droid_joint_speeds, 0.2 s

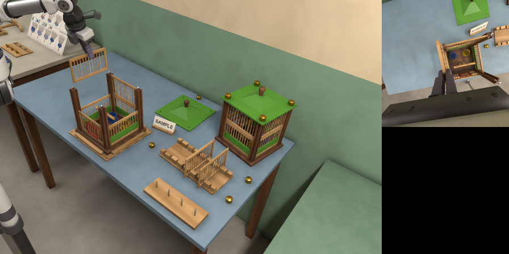R joints -79 99 67 126 80 93 -50, 638 88 345, 26 0 -97, 0 -100 0, 5. Torso joints 676. Base. Camera 14 -886 889, 63 46 -63, 63 -77 7

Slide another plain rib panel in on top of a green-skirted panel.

[-0.01, -0.08, 0.14, 0.08, 0.14, -0.08, -0.02, 1.00, 0.000, 0.000, 0.000, 0.00]
